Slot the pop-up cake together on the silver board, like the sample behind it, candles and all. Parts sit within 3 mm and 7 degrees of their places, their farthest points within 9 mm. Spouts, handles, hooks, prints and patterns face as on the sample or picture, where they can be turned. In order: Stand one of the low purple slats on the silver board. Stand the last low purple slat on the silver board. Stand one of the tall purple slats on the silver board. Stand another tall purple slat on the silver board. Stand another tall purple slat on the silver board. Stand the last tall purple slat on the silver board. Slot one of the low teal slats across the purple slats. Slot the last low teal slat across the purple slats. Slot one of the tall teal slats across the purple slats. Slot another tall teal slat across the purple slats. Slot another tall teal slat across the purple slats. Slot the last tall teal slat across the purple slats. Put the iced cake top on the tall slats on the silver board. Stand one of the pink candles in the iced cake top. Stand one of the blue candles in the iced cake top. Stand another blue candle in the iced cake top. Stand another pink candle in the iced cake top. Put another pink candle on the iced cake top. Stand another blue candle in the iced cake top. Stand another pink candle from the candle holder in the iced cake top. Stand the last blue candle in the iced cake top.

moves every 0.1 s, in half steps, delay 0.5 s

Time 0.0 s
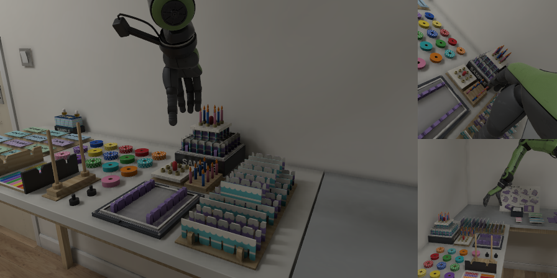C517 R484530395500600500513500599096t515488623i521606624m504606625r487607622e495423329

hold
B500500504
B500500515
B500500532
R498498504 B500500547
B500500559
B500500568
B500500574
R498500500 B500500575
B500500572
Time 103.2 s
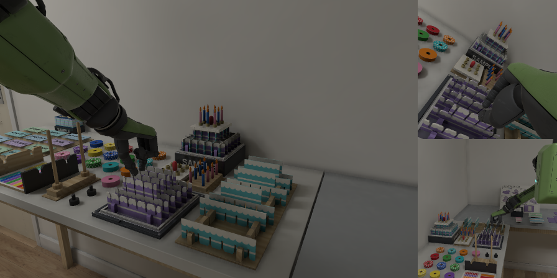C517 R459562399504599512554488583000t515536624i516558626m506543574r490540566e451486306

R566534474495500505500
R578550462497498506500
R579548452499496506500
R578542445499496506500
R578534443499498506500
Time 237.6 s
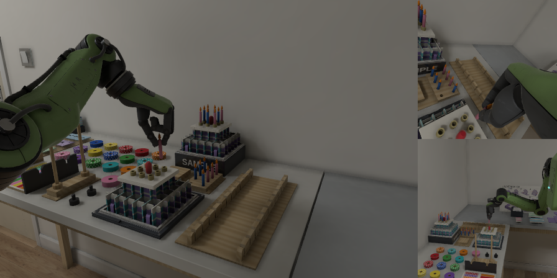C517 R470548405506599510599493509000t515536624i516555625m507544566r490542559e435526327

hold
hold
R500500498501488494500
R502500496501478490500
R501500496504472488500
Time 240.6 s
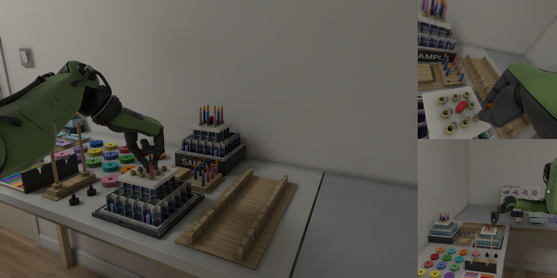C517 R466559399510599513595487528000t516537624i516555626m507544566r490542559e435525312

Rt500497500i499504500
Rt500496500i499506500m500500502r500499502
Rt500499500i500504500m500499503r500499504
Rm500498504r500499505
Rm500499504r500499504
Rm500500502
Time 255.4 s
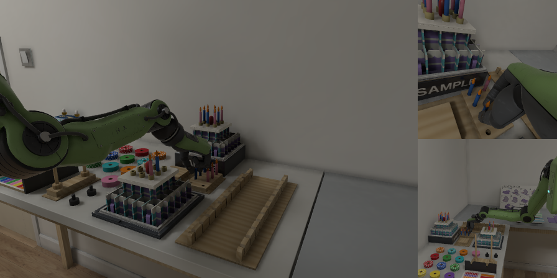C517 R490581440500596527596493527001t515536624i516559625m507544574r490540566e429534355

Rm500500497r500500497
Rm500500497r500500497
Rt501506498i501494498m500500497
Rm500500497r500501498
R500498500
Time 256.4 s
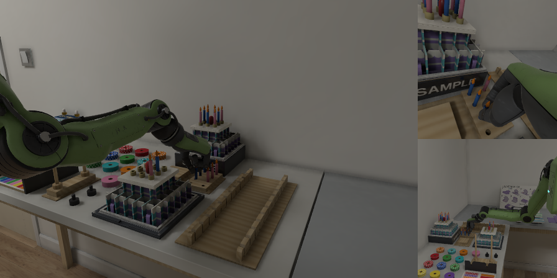C517 R490581440500596527596493527000t515538624i516557625m507544568r490541560e429534355

hold
hold
hold
R500494500
R497472494500502498500
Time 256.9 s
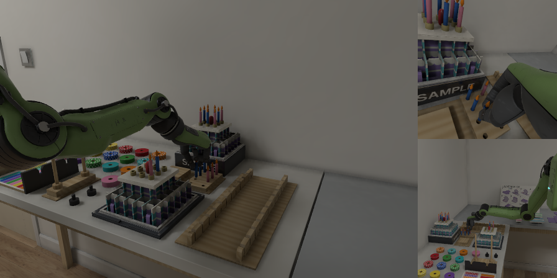C517 R490576440500596527596492527000t515538624i516556625m507544567r490541560e429530355

R494448481498506498500
R482438453498510498500
R467440427500514498500
R452442415500514498500
R444444416500512498500
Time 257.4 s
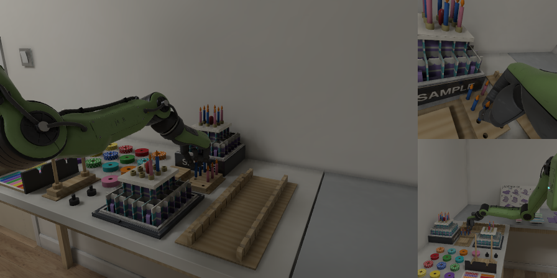C517 R490576440500596527596492527000t515538624i516556625m507544567r490541560e429530355

R435448421500508498500
R429452426500506498500
R424454430500506500500
R424460434502504502500
R438484448502498502500
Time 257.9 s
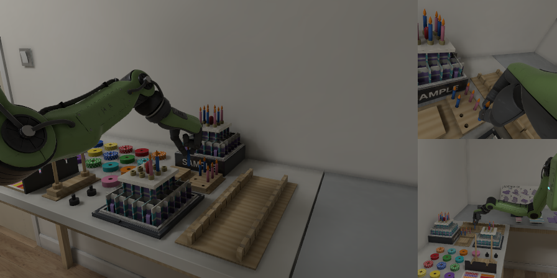C517 R484561426505596527598490518000t515538624i516556625m507544567r490541560e432530339

R456514464499494504500
R476534483499494506500
R491540495499494506500
R498528500
hold
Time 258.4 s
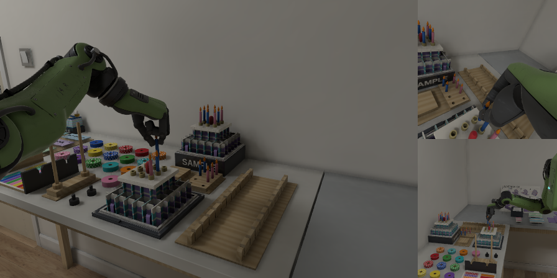C517 R466548407507596528599489512000t515538624i516556625m507544567r490541560e434524318

R498502500500498500500
hold
R500500500
hold
R500506502e500508502
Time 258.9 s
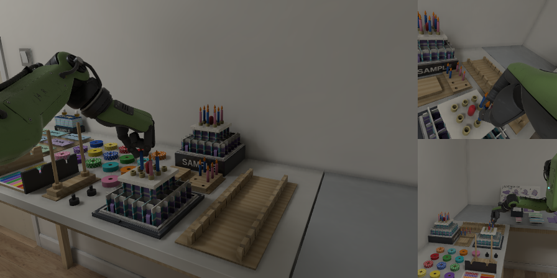C517 R461554402503596528598492517000t515538624i516556625m507544567r490541560e432522310

R500514500e500516502
R500516500e500518502
hold
hold
hold
hold
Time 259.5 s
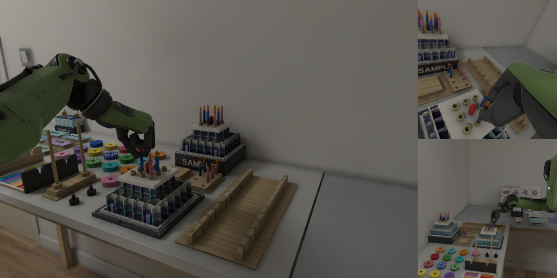C517 R461555402503596528598492518000t515538624i516556625m507544567r490541560e432522310

hold
R500504500
R500510500e500510500
R498512500e500514500
hold
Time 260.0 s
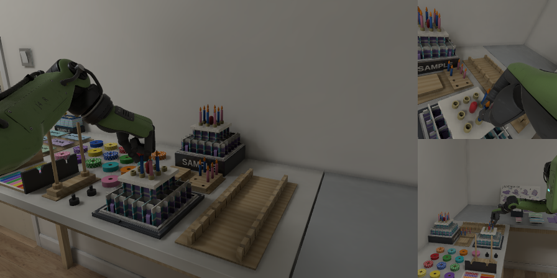C517 R461557402503596528598492517000t515538624i516556625m507544567r490541560e432524310

R500500500
hold
hold
hold
hold
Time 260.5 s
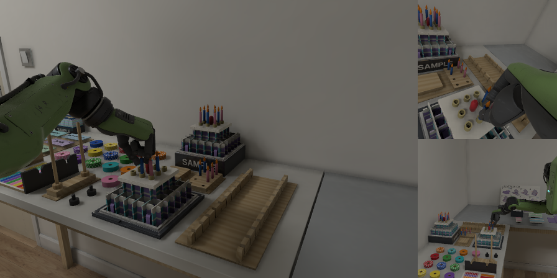C517 R460559402503596528598492517000t515538624i516556625m507544567r490541560e432526310

hold
hold
hold
hold
Rt502506498m500500499r500500499
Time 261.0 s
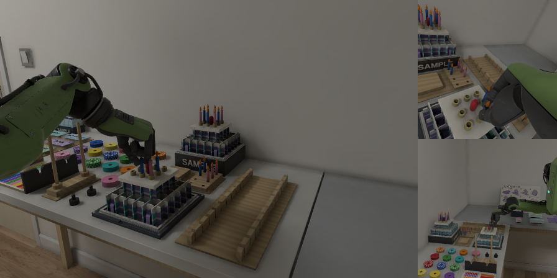C517 R461559402503596528598492517000t515538624i516556625m507544567r490541560e432526310

hold
hold
hold
hold
hold
Rt500503499i500497499
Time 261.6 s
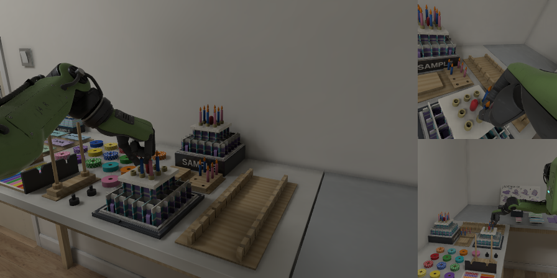C517 R461559402503596528598492517000t515538624i516556625m507544567r490541559e432526310

Rt500501500i500499500
Rt500499500i500501500
Rt500498500i500503500
Rt500497500i499504500
hold
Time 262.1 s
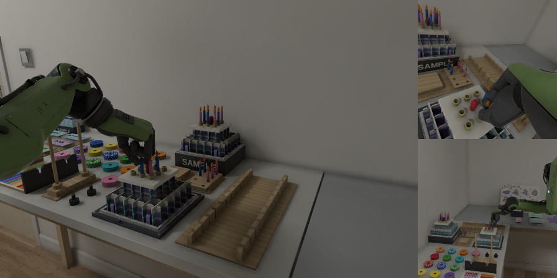C517 R461559402503596528598492517000t516537624i516556625m507544567r490541559e432526310

Rt500498500i500502500m500500502r500499503
Ri500501500m500498504r500499505
Rt500499500r500499505
Rm500499503r500500504
R500490500500502500500m500500502
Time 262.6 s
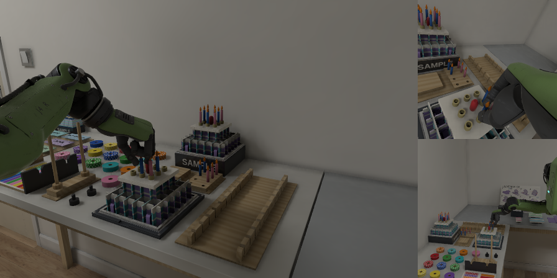C517 R461559402503596528598492517003t516534624i516560625m507544567r490541559e432526310

R498470500500504498500m500500502
R498446502499508496500
R500424502499512494500m499501502
R515434512497510494500
R544476534493504493500
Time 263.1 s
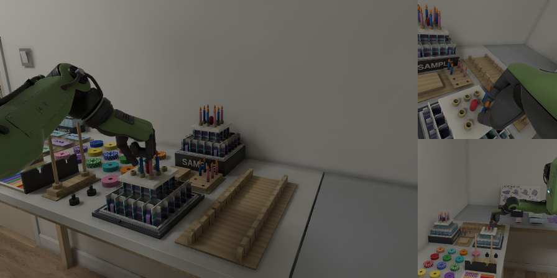C517 R461559402503596528598492517004t516533624i516561625m507542571r490540565e432526310

R568516551490498497500
R579536557488494498500
R577544556488492498500
R576548554490490499500
R574550554490488499500
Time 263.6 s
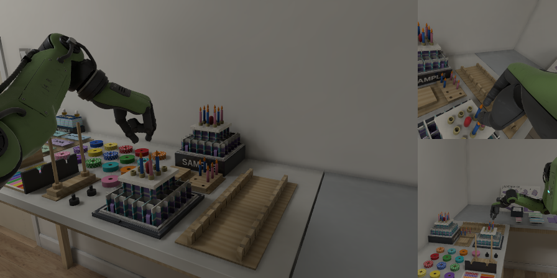C517 R463545404510596527599487510004t516533624i516561625m506543574r490540566e436526316

R570554555490486499500
R564554555490484501500
R556552552490484501500
R545546546492486501500
R531538538492486501500
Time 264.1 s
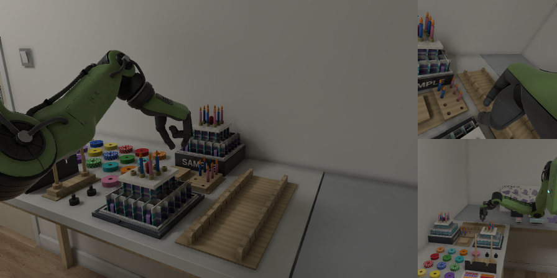C517 R482555418509598517598488518004t516533624i516561625m506543574r490540566e436531334

R521526527494488499500
R508514513
hold
hold
hold
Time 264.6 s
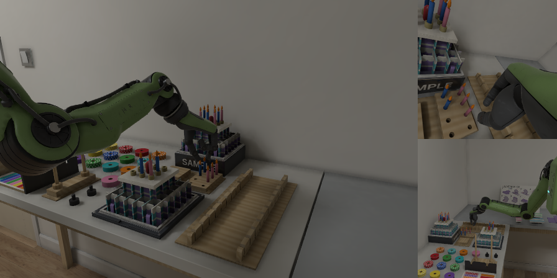C517 R496568431506599509595492531004t516533624i516561625m506543574r490540566e435531352

hold
R505518507500498500500
R507538511500494500500
R505548509500494500500
R501544504500494500500
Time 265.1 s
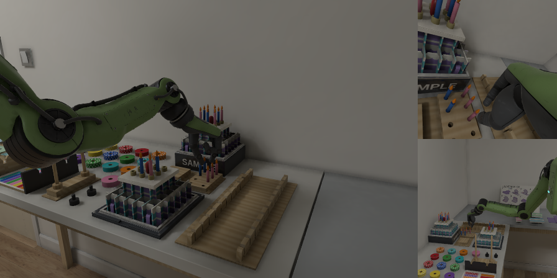C517 R497571434506600507593492535004t516533624i516561625m506543574r490540566e435530357

R500526500
hold
hold
hold
Rt499504500i500496500
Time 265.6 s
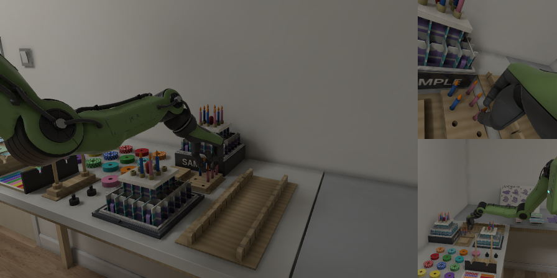C517 R499578435505600507592492538004t516533624i516561625m506543574r490540566e434530359

Rt499505500i500495500
Ri501495500
Rt500505500i501494500
Rt500502499i500497499
Rt501506498i501494497m500500498r500500498
Rm501500497r500500497
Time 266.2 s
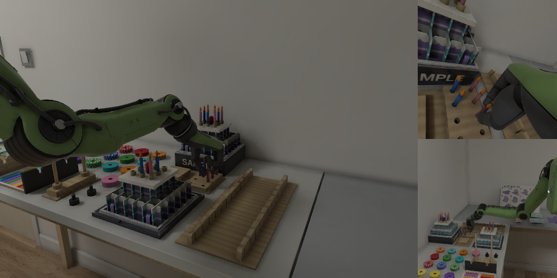C517 R499580435505600508592492540003t515533624i516560626m506543574r490540566e434531359

Rt501508498i501494498r500500497
Rm500500497r500500497
Rt501507498m500500497r500500497
hold
Ri501493498m500500497r500501498
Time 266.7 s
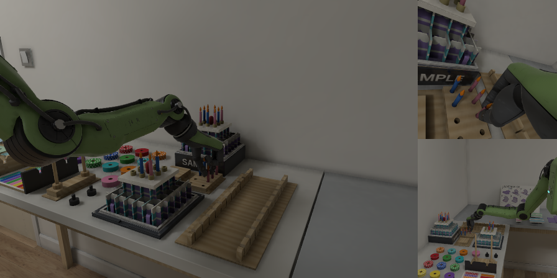C517 R499580435505600508592492539000t515537624i516556625m506543573r490541565e434531359

R500492502e500492500
R500480500e500480500
R500474500e500474500
R498482500e500480500
R498494500
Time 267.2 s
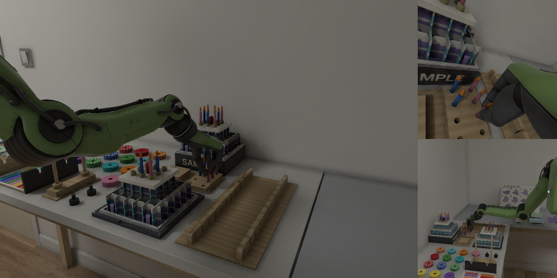C517 R499580435505600508592492539000t515538624i516556626m507543568r490541560e434531359

hold
hold
hold
R498494500
R491474493500502498500
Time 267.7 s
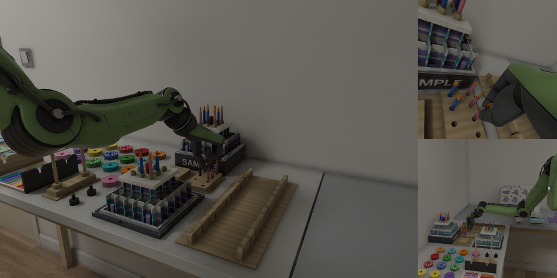C517 R498576435505600508592492540000t515537624i516556626m507543567r490542559e434527359

R478454485
R457440472500502498500
R436438462498502498500
R425440454498500498500
R422442452
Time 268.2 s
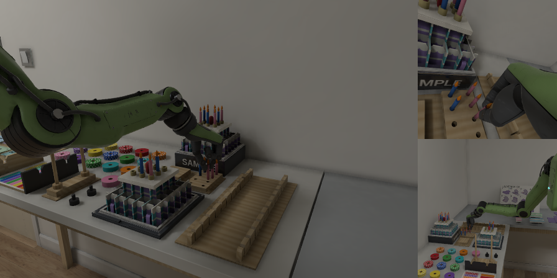C517 R498575435505600508592492539000t515537624i516556626m507543567r490542559e434527359

R420446451498498498500
R420450449
R418454447498498500500
R418454445
R418460445500496502500
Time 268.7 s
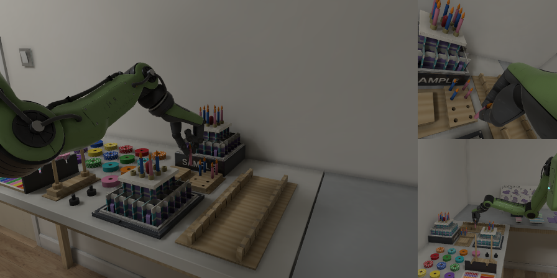C517 R485560426508599507592490538000t515537624i516556626m507543567r490542559e433529346

R424472448500496502500
R448506463499492504500
R474540481499492504500
R491554495499492504500
R498544500499494504500
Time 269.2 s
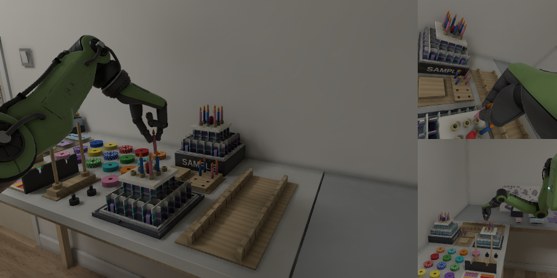C517 R464547412509599507591489540000t515537624i516556626m507543567r490542559e431529331

R500526502500496502500
hold
hold
hold
R498500500
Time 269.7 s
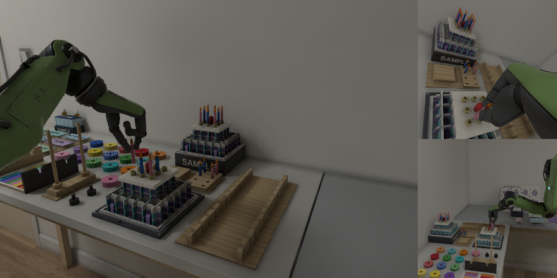C517 R455552405506600508589491546000t515537624i516556626m507543567r490542559e427529319

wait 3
R498500502
hold
hold
Rt502507498m500501500
hold
hold
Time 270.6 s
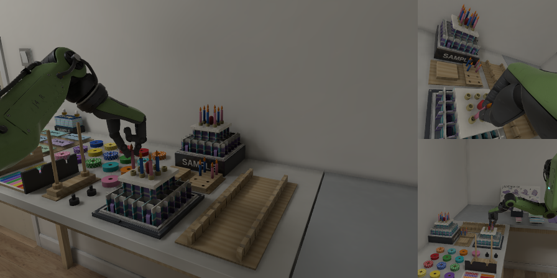C517 R455554405505600508588492547000t515537624i516556626m507543567r490542559e425529318

R500502500
R500510500e500508498
R498516500e500516498
R498512500
hold
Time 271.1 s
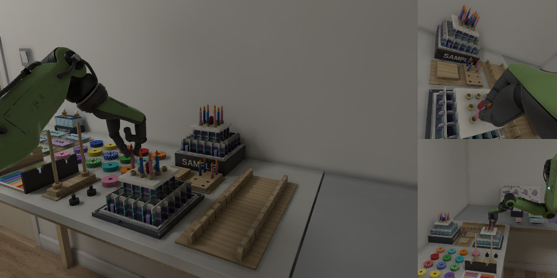C517 R455554405505600508588492547000t515537624i516556626m507544567r490542559e425530318

hold
hold
hold
R500504500
R500510500e500510500
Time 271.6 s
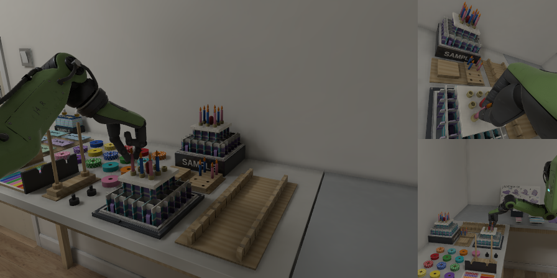C517 R455557405505600508588492547000t515537624i516556626m507544567r490542559e425532318

R500512500e500514500
hold
hold
hold
hold
Rt500503499i500497499
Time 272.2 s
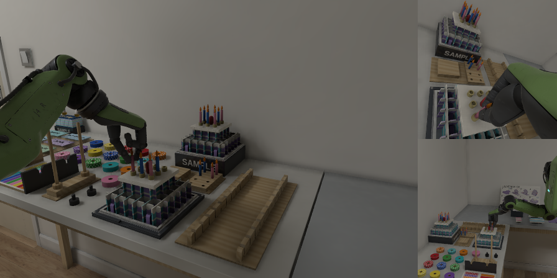C517 R455558405505600508588492547000t515537624i516556626m507544567r490542559e425532318

Rt500499500i500501500
Rt500498500i500502500
Rt500497500i500503500
Rt500496500i499504500
Rm500500501r500500501
Rm500500502r500499504
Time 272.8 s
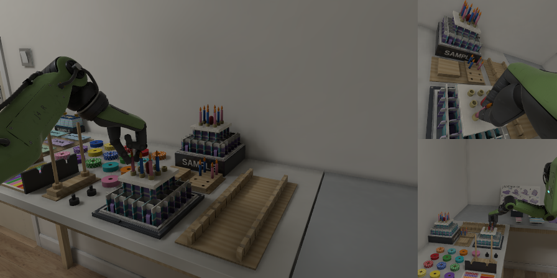C517 R455558405505600508588492547000t515537624i516556626m507544567r490542559e425533318

Ri500501500r500499505
Rm500500502r500499505
Rm500500502
R498486500500502500500m500500502
R498464500500504498500m500500502r500500501
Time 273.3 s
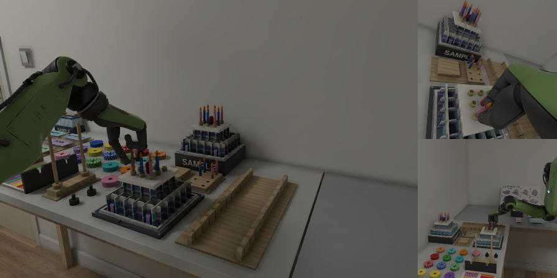C517 R455558405505600508588492547005t515533625i515560626m507545567r490542559e425533318

R507446507501508496500m500500502
R520440519501510496500m500500502
R540464535500510498500
R562502550500508498500m499500502
R577528558502506500500
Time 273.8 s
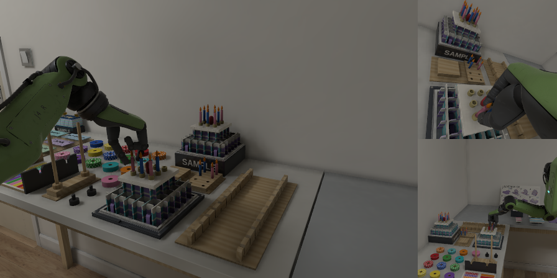C517 R455558405505600508588492546006t515532625i516562626m507544570r490540565e426533318

R581536559502506500500m500499501
R583540559504506501500
R583542557504504501500
R582544555504504501500
R582544553504504502500
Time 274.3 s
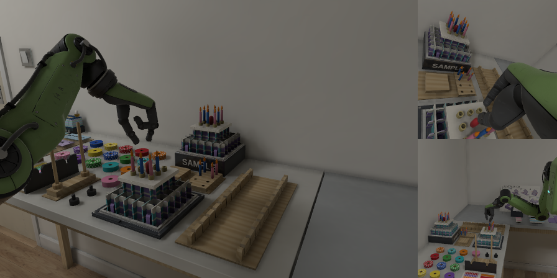C517 R462548412508599508591489539006t515532625i516562626m506544573r490540566e430534330

R578544550504504502500
R571544545504502502500
R558540538504502502500
R545532530
R528522520502500500500
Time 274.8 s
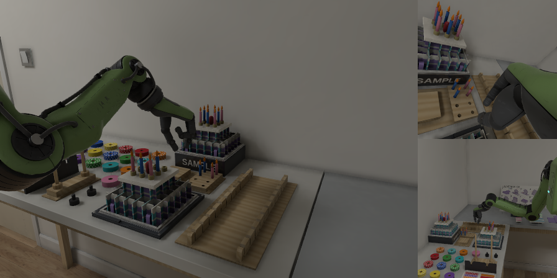C517 R483559427507599509593490535005t515532625i516561626m506543574r490540566e433533346

R513510508502500500500
hold
hold
hold
hold
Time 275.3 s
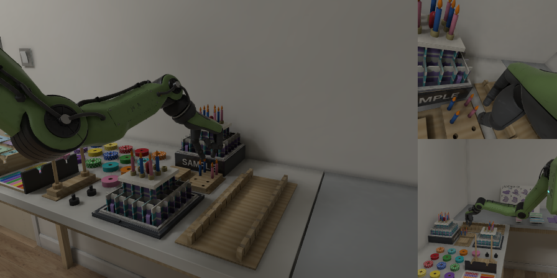C517 R499569439504599511594492532005t515532625i516561626m506543574r490540566e436529361

R503520504500498500500
R507538511500494500500
R505548509500494500500
R501542504500496500500
R498528500500498500500
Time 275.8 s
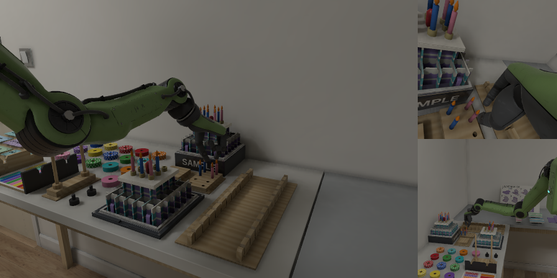C517 R501571440504599512594492532005t515532625i516561626m506543574r490540566e436528363

hold
hold
Rt500505500i500495500
R500500500500500500500i500494500
Rt500506500i501494500
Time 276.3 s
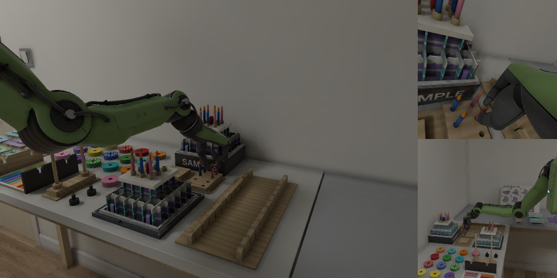C517 R502579442503599512593492536005t515532625i516561626m506543574r490540566e435528365

Rt500505500i501494500
Rt500503499i501496499
Rt500506498i501493497m500500498r500500498
Ri501493497m500500497r500500497
Rt501507498i500497498m500500497r500500497
